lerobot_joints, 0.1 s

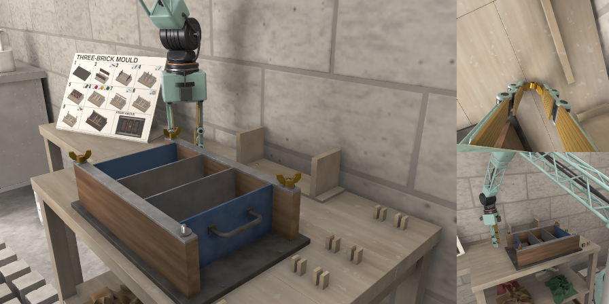R joints -16 53 85 -2 43 -38, 879 238 27, -3 -3 -100, 82 -57 -1, 43. Torso joints 159. Base. Camera 163 -611 448, 68 65 -35, 69 -73 -2
{"j1.pos": -16.1, "j2.pos": 53.4, "j3.pos": 85.1, "j4.pos": -1.7, "j5.pos": 43.4, "j6.pos": -37.7, "grip.pos": 25, "t1.pos": 158.6, "forward.pos": 0.0, "left.pos": 0.0, "turn_left.pos": 0.0}

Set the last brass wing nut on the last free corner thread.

{"j1.pos": -18.2, "j2.pos": 54.7, "j3.pos": 81.8, "j4.pos": -8.7, "j5.pos": 48.9, "j6.pos": -45.9, "grip.pos": 19, "t1.pos": 158.6, "forward.pos": 0.0, "left.pos": -0.1, "turn_left.pos": 0.0}
